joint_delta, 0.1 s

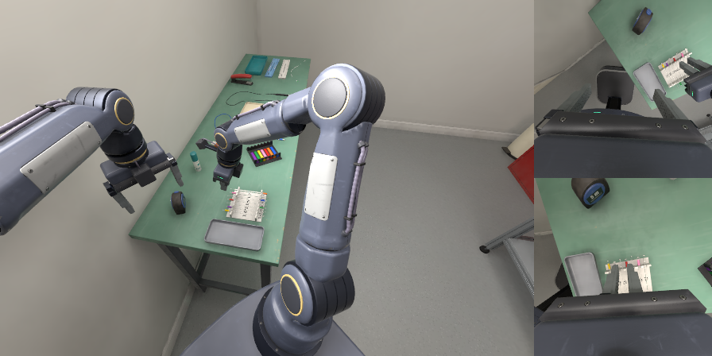R joints 18 24 16 105 -26 44 -23, 478 -250 957, 18 14 -97, 56 -83 -1, 14. L joints -39 39 4 72 -17 84 46, 442 -55 1114, 0 0 -100, 0 -100 0, 110. Torso joints 526. Camera 32 -52 1536, 49 -42 -76, -65 -76 0

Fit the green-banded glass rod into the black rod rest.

R487563491504466431496500
